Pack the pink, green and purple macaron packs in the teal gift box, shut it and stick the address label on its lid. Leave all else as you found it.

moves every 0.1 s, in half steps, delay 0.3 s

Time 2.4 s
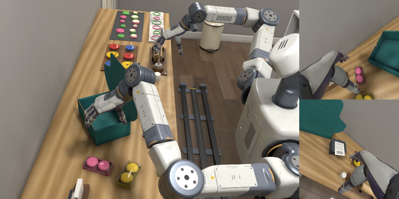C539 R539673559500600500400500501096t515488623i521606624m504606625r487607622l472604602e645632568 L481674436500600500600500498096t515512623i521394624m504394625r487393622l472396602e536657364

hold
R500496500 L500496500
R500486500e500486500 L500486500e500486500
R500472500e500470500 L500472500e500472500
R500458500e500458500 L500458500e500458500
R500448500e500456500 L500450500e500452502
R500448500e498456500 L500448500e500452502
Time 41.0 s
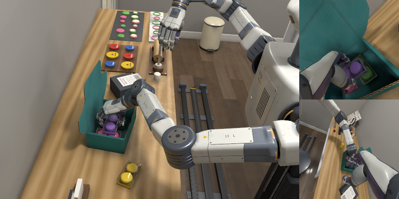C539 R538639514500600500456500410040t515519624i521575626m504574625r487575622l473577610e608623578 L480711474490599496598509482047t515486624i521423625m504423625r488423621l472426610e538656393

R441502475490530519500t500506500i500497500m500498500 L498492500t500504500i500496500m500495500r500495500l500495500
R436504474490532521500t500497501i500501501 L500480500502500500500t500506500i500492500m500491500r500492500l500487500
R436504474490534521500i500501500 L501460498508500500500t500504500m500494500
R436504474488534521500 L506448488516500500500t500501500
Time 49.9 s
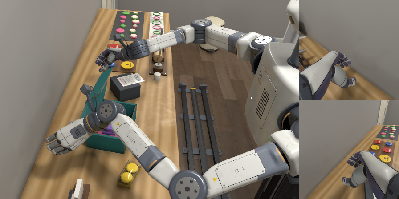C539 R461683535432570478469500595048t515515624i521579625m504579625r488578621l473581610e573646563 L441683423444570544562500579048t515485624i521422625m504421625r488421621l472419609e543667365

hold
R508500482501500504500 L514500515501500504500
R518498463501500506500 L528498531502500508500
R528498454501500506500 L539498534
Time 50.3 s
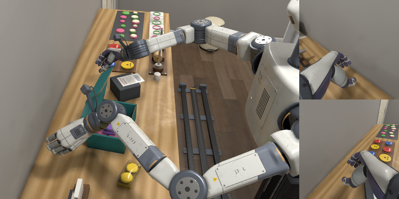C539 R461683535432570478469500595048t515515624i521579625m504579625r488578621l473581610e573646563 L441683423444570544562500579048t515485624i521422625m504421625r488421621l472419609e543667365

R532498462501500504500 L543498527501500504500
R538502469e510500506 L547502518
R542502470t500498500e512494509 L551502515500500502500
R543504463t501494500 L554504520t501506500
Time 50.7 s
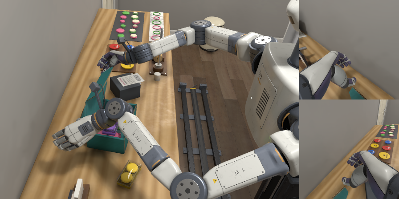C539 R465682528430568478470499595048t515516624i521579625m504579625r488578621l473581610e573647563 L447682428442568545562501579048t515484624i521422625m504421625r488421621l472419609e544669366

R539504458t501491500 L553504527t502509501e507512496
R530506454t502490500 L547506532t502509501
R524504451500500500500 L539504536t502507500
R514502447t502494500 L532502542t501505500
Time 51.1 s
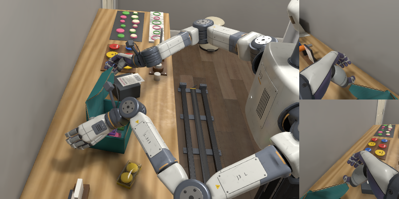C539 R473682523429567478469498595043t514520624i521579625m504579625r488578621l473581610e576647565 L457682430441567545562502579044t514480624i521422625m504421625r488421621l472419609e547673363

R508502447 L525500546
R500500447 L520500549
R495500454 L512500544t501502500
R493500471t500499501 L505502530t501502500
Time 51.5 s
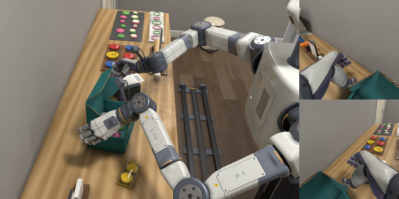C539 R478683514429567478469498595050t515513624i521579625m504579625r488578621l473581610e574649563 L465683437441567545562502579050t515486624i521422625m504421625r488421621l472419609e547675365

hold
L500500502
R500500500
Rt500498500
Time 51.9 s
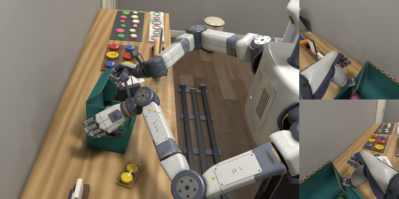C539 R477683506429567478469498595049t516514624i521579625m504579625r488578621l473581610e569651558 L467683445441567545561502579048t515485624i521422625m504421625r488421621l472419609e547675372

hold
R496500499501494498500e501488506 L499500502498506499500t500503500e496490491
R494500499503484495500 L495498503495516495500
R490498500504476493500 L492498502492524494500
R490498500506472490500 L491498504492528494500
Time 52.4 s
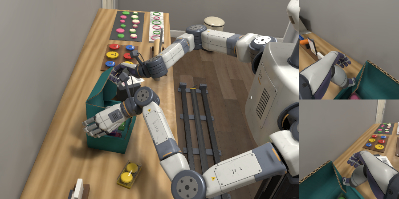C539 R477683506429567478469499595049t515515625i521579625m504579625r488578621l473581610e568651558 L467683445441567545562502579048t515485624i521422625m504421625r488421621l472419609e547675372

R485496499508468490500 L491496504490532492500
R485496499507464488500 L489496505488534491500
R485496499508464490500 L489496505488536493500
R485496497508462490500 L487498507490536494500
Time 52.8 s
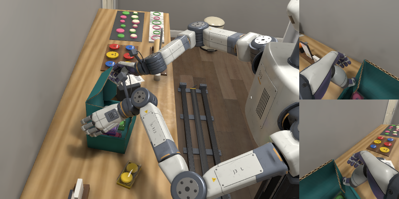C539 R476683506436571470456498590048t515516624i521579625m504579625r488578621l473581610e571648561 L466683445450571549572503569048t515485624i521422625m504421625r488421621l472419609e546673369

R487498497508462492500 L489498507490538494500t501502501e491472479
R486498495507462494500 L490496509491538496500e490470482
R488498494507462494500 L492496508489538498500
R488496494509462494500t502498500e499478502 L490498511491538498500t502501500
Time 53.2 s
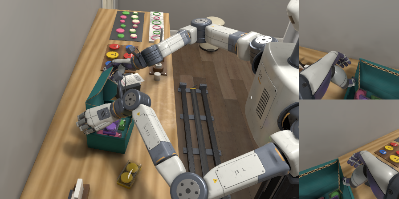C539 R474682505451578460434497575049t514515624i521579625m504579625r488578621l473581610e573645563 L464682447467578554587503549049t514485624i521422625m504421625r488421621l472419609e544668364

R488496494509462496500 L492498508491538498500
R488496493507460496500 L492498508491538498500t503500500
R490498492505460497500t503499500 L494498510492538500500
R492498492506462499500 L494496512494540499500
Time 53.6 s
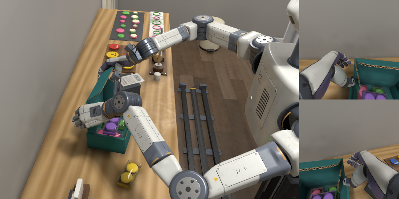C539 R472682504466582454416497555049t514515624i521579625m504579625r488578621l473581610e574641565 L463682449484582555597504524049t514486625i521422625m504421625r488421621l472419609e542663362

R492500492508462498500 L496498511494540501500t502500500
R492498492508460498500t502500500 L494496512494538501500
R493498489506460499500 L496498511494538501500
R495498489504460499500t502501500 L498498511496538501500
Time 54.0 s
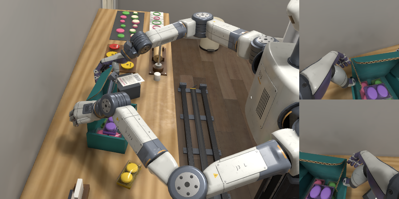C539 R470682502481585450405497530050t515514624i521579625m504579625r488578621l473581610e573638564 L462682450499585552600503496049t515486625i521422625m504421625r488421621l472419609e541659362

R496498491504460501500 L498498511498540500500t502499499
R497498488502460501500t502501500 L501498512498540500500
R504500489503464505500t502502500 L508500508497534507500
R514504489505470511500 L520504506499526515500t502499500
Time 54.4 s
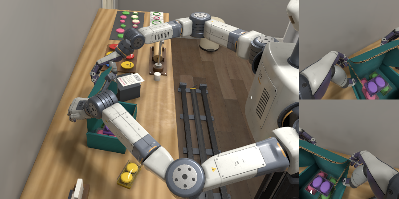C539 R469681500496587451400497502050t515514624i521579625m504579625r488578621l473581610e570638562 L462681452512587547595503470049t515486625i521422625m504421625r488421621l472419609e539656366

R533512490507484521500 L536512498502514524500e516526453
R547518491507494531500 L550518493503506532500
R552522492507500537500 L551524490507502537500t502499501
R543524492507500537500t501501500e555502534 L542524494507500539500t501499501
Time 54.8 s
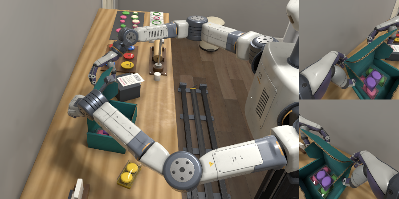C539 R470682498505588453403493477049t516514624i521579625m504579625r488578621l473581610e567641559 L463681454519588542585507448049t515485624i521422625m504421625r488421621l472419609e538655370

R532528495507500537500 L532528497507500537500
R525530494507500539500t500501500 L526532498507500537500
R523530495505500538500i500499500 L522534497506500536500
R519526495504498534500 L518530498506500534500t500499500i500503500
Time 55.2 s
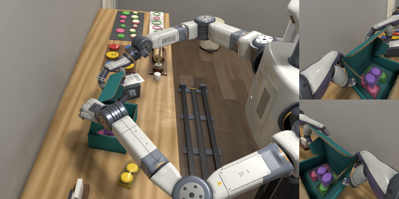C539 R478685497485589458408472474048t516515624i521579625m504579625r488578621l473581610e578642567 L472685452498589545579529446049t516485624i521420625m504421625r488421621l472419609e544664356

R514526497505498530500t500501500 L514526499505500530500i500504500
R508524498504500526500t500501501 L510524500504500526500
R504522499503502522500 L504522499503500520500
R502518500504502518500i500498500 L502520500504500518500i500504500
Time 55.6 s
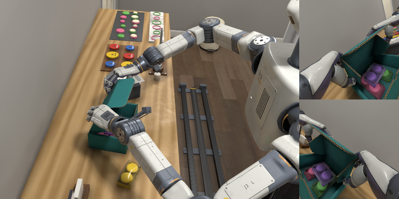C539 R482690496462584461418450472048t515515624i521579625m504579625r488578621l473581610e586649570 L476690452476584549569550448049t516485625i521420625m504421625r488421621l472419609e552674350

R502516501504502516500 L502516500503498514500t500499499
R502514501503502514500t501501500 L502516500501498512500
L500512500500500508500
hold
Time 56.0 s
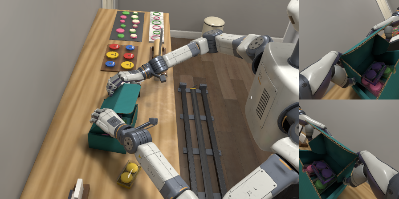C539 R484694496449578463427438470049t515515625i521579625m504579625r488578621l473581610e592661568 L477693452463578551560562449049t515485625i521421625m504421625r488421621l472419609e558681349

R496504501500500500500 Lt500498500
Rt501501499i500498500
hold
R500502502i500497500 L497498495t501509501i500493501m500490500r500491500l500491500
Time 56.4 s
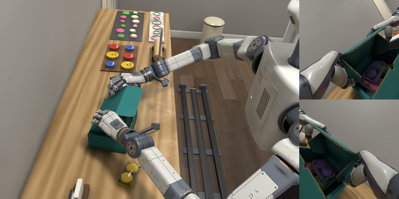C539 R484695496444575464431434470048t515515625i521579625m504579625r488578621l473581610e595667567 L477695452458575552556566450049t515485624i521422625m504421625r488421621l472419609e560684350

R503506503 L494482481t501515500i500486500m500487500r500487500l500490499
R506508507 L493460469499496496500t501517500i500486500
R508510506t501500500 L495434460497490486500i500493499l500496498
R508510506i500495500 L500420465494484475500t500502500e477456481
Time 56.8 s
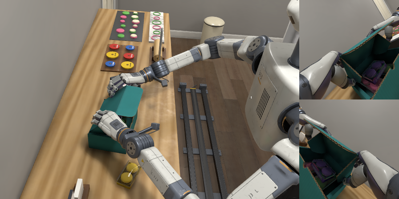C539 R484696496444575464431434470048t515515624i521579625m504579625r488578621l473581610e595667567 L477695452459575552556566449051t514486624i521420626m504419625r488419622l472416610e560684349

Ri500494500 L505408478491480469500t500497500
Rt501499500 L513402501491480469500
R500506502i500493499 L521408528491480469500
Ri500492499 L529418553490478467500
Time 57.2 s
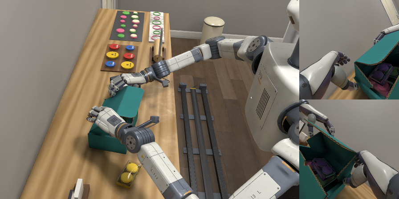C539 R485696497444575464431434470049t515516624i521581626m504579625r488578621l473581610e597667567 L477684444462579548564559452079t515502624i521408625m504409625r488408622l473410609e558678345

Rt501498500 L532436575490478467500
Ri499492499 L533458591493476469500
Rt501498501i499492499 L532482601493476469500e457456615
Ri499491499 L530504602491476469500
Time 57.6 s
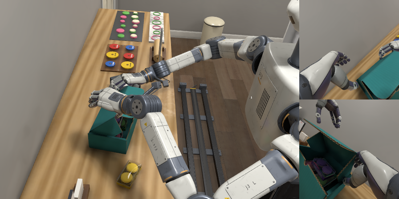C539 R485696497444575464431434470048t515516624i521581626m504579625r488578621l473581610e597667567 L481666448475589538582541460076t516499624i521408625m504409625r488408622l473410609e548668352

L524530595491478471500
L520548577492480475500
Rt501497500i500491499 L511552549495482481500
L505544523497488486500
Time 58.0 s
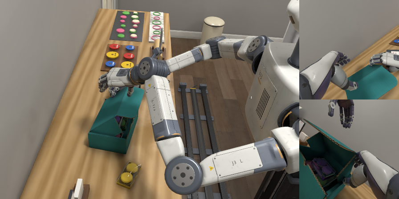C539 R485696497444575464431434470048t515516624i521580625m504579625r488578621l473581610e597667567 L488661467489595531594519473076t516499624i521408625m504409625r488408622l473410609e539660375

L499526506
Ri500491499 L499508502500498498500
hold
L500500502
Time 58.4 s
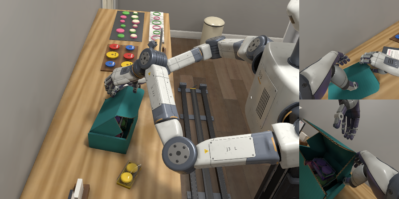C539 R485696497444575464431434470048t516516624i521579625m504579625r488578621l473581610e597667567 L491671478500596526599504484076t516499624i521408625m504409625r488408622l473410609e539660389

Rt500497500
L501510498500500502500
R502506501 L505520497501500506500
Rt500497501 L510532498502500508500
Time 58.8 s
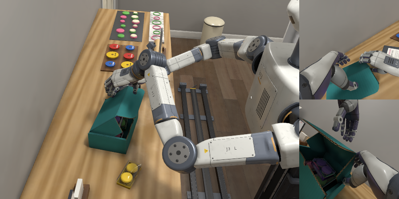C539 R485696497444575464431434470048t516516624i521578625m504579625r488578621l473581610e597667567 L491672478501597526599503485076t516499624i521408625m504409625r488408622l473410609e539660389

L510536498502500510500
L503536497502498516500
L496534499503496520500t499499500
Rt500496500 L489532498503494520500
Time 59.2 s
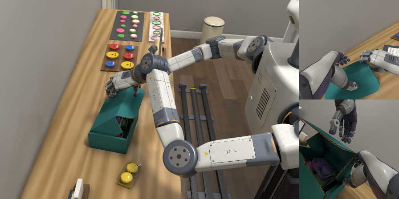C539 R486696497444575464431434470048t516515624i521578625m504579625r488578621l473581610e597667567 L492675478498596527599507485076t516499624i521408625m504409625r488408622l473410609e540663388

R498506500i500496500 L487532499504494518500t499497500
Rt499496500 L488532501503496514500e507516488
Ri500498500 L490532500503498512500t498495501
Ri501500500 L492532500500498510500t498495501
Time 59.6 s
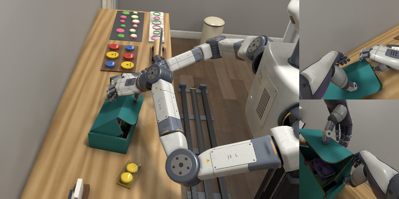C539 R486696497444575464431434470046t515516625i521575625m504579625r488578621l473581610e597667567 L492681477486595528597518488078t516501624i521408625m504409625r488408622l473410609e543669385

Ri500502500 L496534499500496510500t498494501
Ri500505500 L500534498502496508500t498493501
L501536498502498508500t498492501
Rt500495499i500503500 L501534498
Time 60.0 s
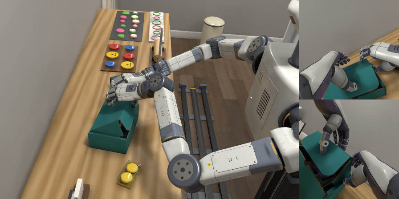C539 R486696497444575464431434470045t515516625i521573625m504579625r488578621l473581610e597667567 L490687478477593530596527490079t516502624i521408625m504409625r488408622l473410609e544672383

L504534499501498506500t500493500
Rt501494499 L506530499501498506500t500493500
Rt501494500 L506526499
Rt501494501 L502516500499498504500
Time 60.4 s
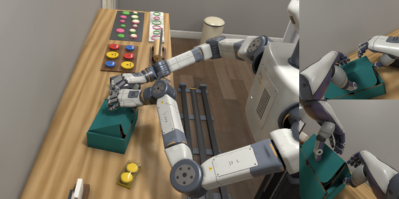C539 R486696497444575464431434470047t514516624i521577625m504579625r488578621l473581610e597667567 L491693477472591530595531492076t514499625i521408625m504409625r488408622l473410609e547677381

L500510500t500497500
Rt501495501 L498506500500500500500
Rt502494501 Lt501498501r499501500
Lt501499501
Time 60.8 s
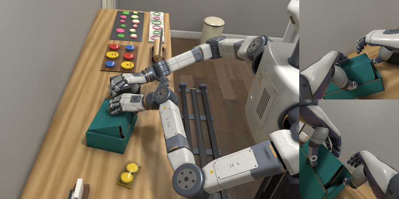C539 R486696497444575464431434470048t514516623i521578625m504579625r488578621l473581610e597667567 L492697477469590530594535493073t514496624i521408625m504408625r488407621l473410609e549680381

Rt501499500r500496500l500496500 L498506499500500498500t501502501i500498500m500498500r499499500l500495498
Rt501506500i500497500m500499500 L498506499497502495500t501502500
Rt501512499i500494500m500497500 L498506500496504491500t501502500r500499501
Rt501517497i500491499m500495499 L498504500493504489500t500502499l499497499
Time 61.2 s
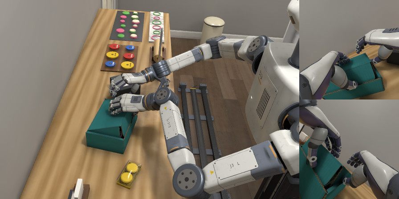C539 R486696497444575464431434470048t515516624i521578625m504579625r488578621l473581610e597667567 L492697477469590530593535492073t514496625i521408625m504408625r487407621l473410609e549680380

R499492502t501516497i500491499m500494500 L498506500493506487500t500502499e488482503
R503470512499500502500t501495501i500502501m500499501 L500506500492506485500
R510454526499502504500t502489502i500505501 L500508500494506485500t500501500r500502500
R528458549498508509500t501487502 L500508500495506487500m500503500r500503500
